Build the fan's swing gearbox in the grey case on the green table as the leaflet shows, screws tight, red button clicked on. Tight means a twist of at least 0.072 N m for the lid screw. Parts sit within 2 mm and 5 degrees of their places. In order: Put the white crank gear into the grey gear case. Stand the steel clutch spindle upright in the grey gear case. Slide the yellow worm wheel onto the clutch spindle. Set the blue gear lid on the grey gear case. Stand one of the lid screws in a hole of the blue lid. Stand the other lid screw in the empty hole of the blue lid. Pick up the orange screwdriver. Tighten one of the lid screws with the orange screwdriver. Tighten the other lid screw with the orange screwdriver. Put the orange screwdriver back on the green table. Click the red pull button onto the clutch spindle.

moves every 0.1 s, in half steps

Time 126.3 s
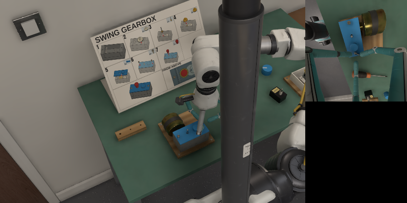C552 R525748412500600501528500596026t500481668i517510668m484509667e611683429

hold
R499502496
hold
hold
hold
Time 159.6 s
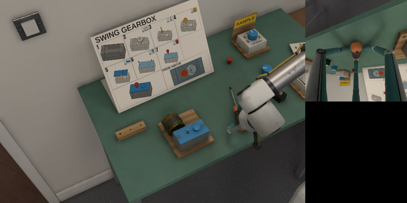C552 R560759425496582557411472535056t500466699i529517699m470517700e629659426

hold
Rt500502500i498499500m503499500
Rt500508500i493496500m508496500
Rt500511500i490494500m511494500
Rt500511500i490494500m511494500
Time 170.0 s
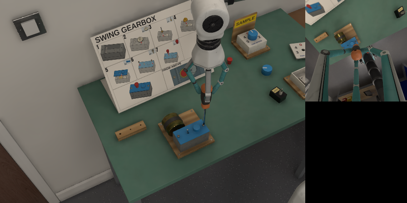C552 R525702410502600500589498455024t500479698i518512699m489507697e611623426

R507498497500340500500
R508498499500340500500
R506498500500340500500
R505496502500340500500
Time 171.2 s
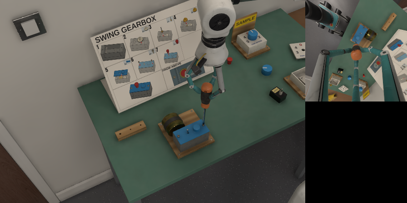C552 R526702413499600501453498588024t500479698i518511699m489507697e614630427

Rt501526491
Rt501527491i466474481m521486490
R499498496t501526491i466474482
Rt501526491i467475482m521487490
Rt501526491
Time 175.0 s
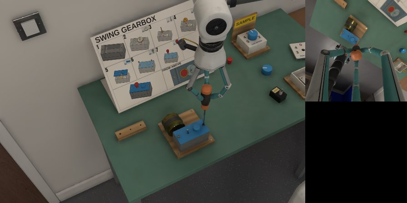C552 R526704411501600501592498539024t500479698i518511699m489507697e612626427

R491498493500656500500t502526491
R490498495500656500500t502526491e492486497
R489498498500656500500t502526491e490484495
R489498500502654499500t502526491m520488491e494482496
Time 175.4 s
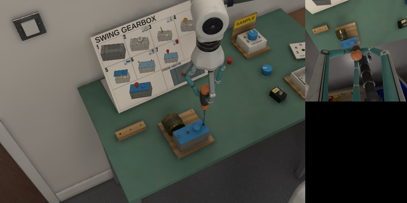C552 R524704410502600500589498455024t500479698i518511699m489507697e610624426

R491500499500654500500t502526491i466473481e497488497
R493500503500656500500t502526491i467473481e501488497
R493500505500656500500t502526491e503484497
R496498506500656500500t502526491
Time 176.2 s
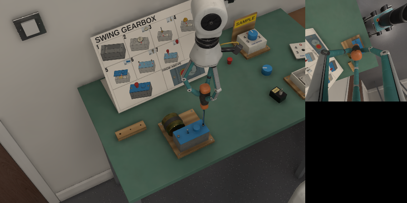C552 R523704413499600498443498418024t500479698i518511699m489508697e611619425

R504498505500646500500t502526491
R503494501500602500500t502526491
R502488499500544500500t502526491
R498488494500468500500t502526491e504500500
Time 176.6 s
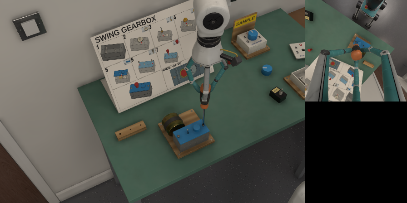C552 R524703413499600499410498456024t500479698i518511699m489507697e612616424

R494488491500406500500t502526491e499510503
R494494490500366500500t502526491e495516504
R494496490500348500500t502526491
R497498488500342500500t502526491
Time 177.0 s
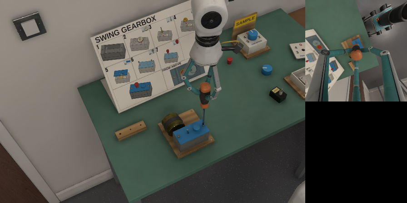C552 R523702412500600498460498409024t500479698i518511699m489507697e611618425

R499498487500340500500t502526491
R501498487500340500500t502526491
R504498488500340500500t502526491
R505498490500340500500t502526491
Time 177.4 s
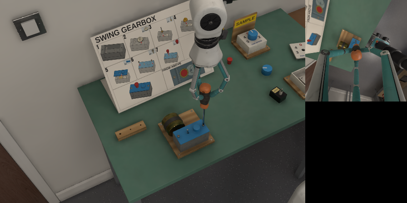C552 R524702411501600498545498411024t500479698i518511699m489507697e610622426

R507498491502340499500t502526491e503514503
R508498493502340499500t502526491e508512503
R509496494502340499500t502526491e510508503
R507498497500340500500t502526491
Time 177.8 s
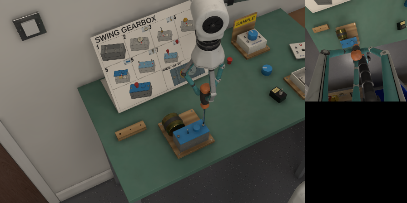C552 R525702410502600501598498478024t500479698i518511699m489507697e610624426

R507498497499340498500t502526491
R506498500500340500500t502526491
R507498502500340500500t502526491
R506496504500340500500t502526491e519514503
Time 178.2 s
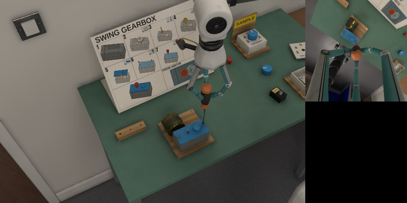C552 R526702411501600502579498562024t500479698i518511699m489507697e612627427

R505498507500340500500t502526491
R501498508500340500500t502526491
R498498507500340500500t502526491
R496498506500340500500t502526491
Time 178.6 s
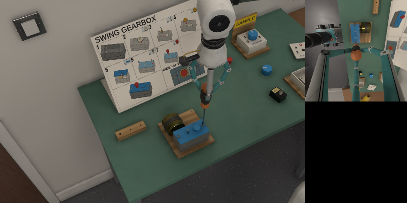C552 R526702413499600502502498600024t500479698i518511699m489507697e614629427

R495498504500346500500t502526491e507510502
R496498501502388499500t502526491
R498496501502436499500t502526491
Rt502526491
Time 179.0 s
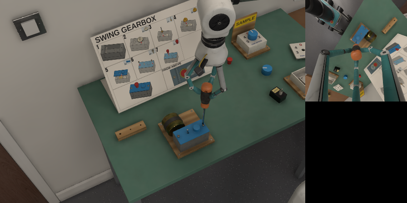C552 R526702413498600502447498585024t500479698i518511699m489507697e614630427

Rt502526491i467472482
Rt502526491
Rt502526491m519488492
Rt502526491
Rt502526491
Rt502526491
Rt502526491i468473482
Rt502526491
Rt502526491
Rt502526491
Rt502526491
Rt502526491
R499498496t502526491i468472482
R496498495499498498500t502526491
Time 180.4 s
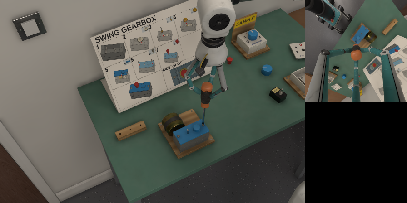C552 R526702413498600502445498584024t500479698i518511699m489507697e614630427

R494498496501498497500t502526491
R494500496t502526491
R496502495501500497500t502526491
R499506496t502526491
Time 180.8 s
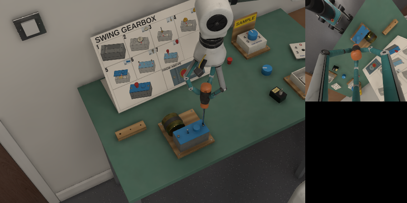C552 R525703413500600502444498583024t500479698i518511699m489507697e613630427

R500506496500504500500t502526491
R500504496500520500500t502526491
R500500496500542500500t502526491
R502500495500580500500t502526491
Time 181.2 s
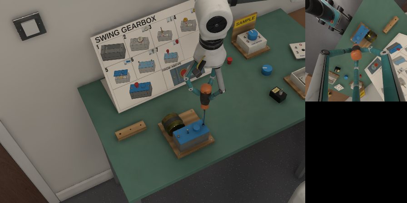C552 R526704413500600502452498588024t500479698i518511699m489507697e613630427

R502500493500616500500t502526491
R502500493500640500500t502526491
R501500491500650500500t502526491
R501500491500654500500t502526491e499488498
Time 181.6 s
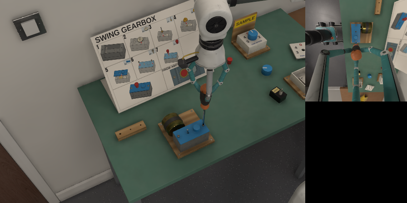C552 R526704412501600501519499598024t500479698i518511699m489507697e612630427

R498498490500656500500t502526491
R498498490500656500500t502526491
R496500491500656500500t502526491
R495500493500656500500t502526491
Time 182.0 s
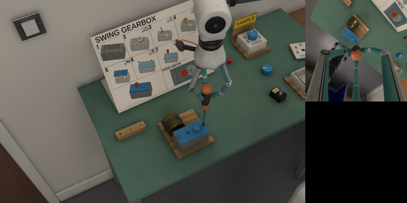C552 R526704411502600500587499550024t500479698i518511699m489507697e612628427

R493498494500656500500t502526491e499490498
R493498494500658500500t502526491e501484497
R491498495500658500500t502526491e501484497
R492498497500656500500t502526491e501486497
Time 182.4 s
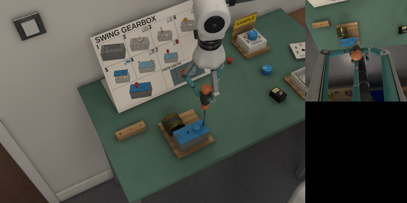C552 R525704411501600499594499466024t500479698i519511699m489507697e612625426

R493498498500656500500t502526491
R494500500500656500500t502526491
R494498500500656500500t502526491
R496498500500656500500t502526491e505480496
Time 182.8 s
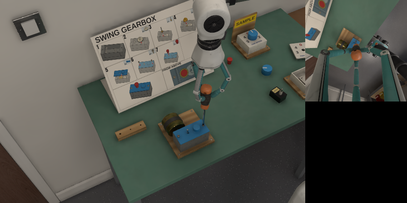C552 R524704411499600498536499407024t500479698i519511699m489507697e612623426

R496498501500656500500t502526491
R497498503500656500500t502526491
R497498503500656500500t502526491
R499498503500656500500t502526491e500476494
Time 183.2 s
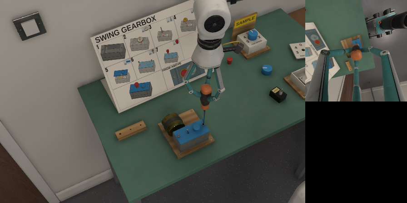C552 R524704412498600499453499412024t500479698i519511699m489507697e612619425

R501498502500648500500t502526491
R500492500500604500500t502526491
R499488498500544500500t502526491
R499488496500468500500t502526491
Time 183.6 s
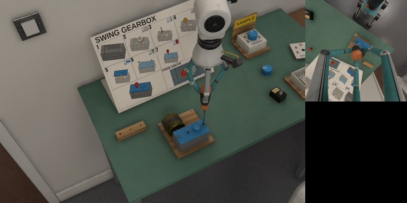C552 R524703413498600501410499457024t500479698i519511699m489507697e612616424

R498490494500406500500t502526491
R499494492500366500500t502526491
R498498490500348500500t502526491e505524507
R498498490500344500500t502526491
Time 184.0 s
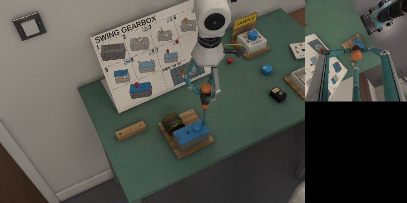C552 R524702412498600499450498413024t500479698i519511699m489507697e612619425

R500498489499342498500t502526491
R503498490500340500500t502526491
R503498492500340500500t502526491
R504496494500340500500t502526491
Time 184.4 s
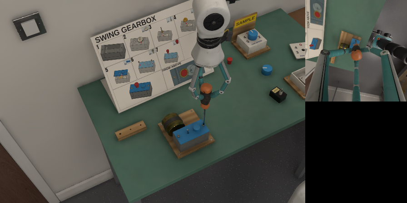C552 R524702411500600498535498406024t500479698i519511699m489507697e612623426

R506498493502340499500t502526491e501518504
R505496496502340499500t502526491e503512503
R505498496500340500500t502526491
R506498498500340500500t502526491
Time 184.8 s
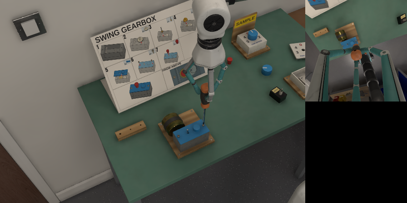C552 R525702411501600499595498467024t500479698i519511699m489507697e611625426

R506498500500340500500t502526491
R505498502500340500500t502526491e510512503
R503496503500340500500t502526491
R501498502500340500500t502526491
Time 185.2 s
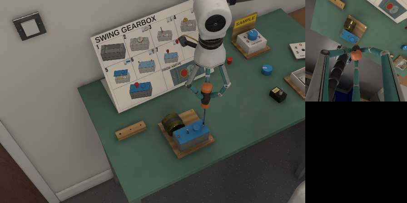C552 R526702411502600500585499552024t500479698i519511699m489507697e612627427

R501498502500340500500t502526491
R500498504500338500500t502526491
R498496505500338500500t502526491e507508502
R497498503500340500500t502526491
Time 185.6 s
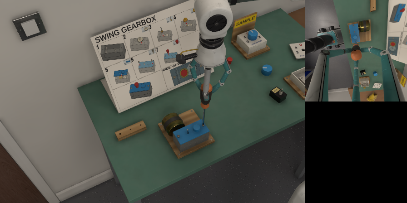C552 R526702412501600501513499599024t500479698i519511699m489507697e613630427

R494498502500348500500t502526491
R496498500500388500500t502526491
Rt502526491
Rt502526491
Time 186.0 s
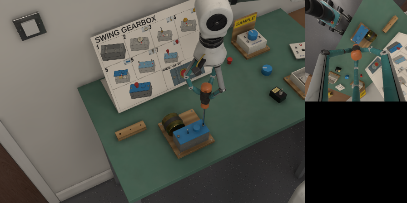C552 R526702413500600501448499586024t500479698i519511699m489507697e613631427

Rt502526491
Rt502526491
Rt502526491
Rt502526491
Rt502526491
Rt502526491
Rt502526491
Rt502526491
Rt502526491
R499496496502498499500t502526491
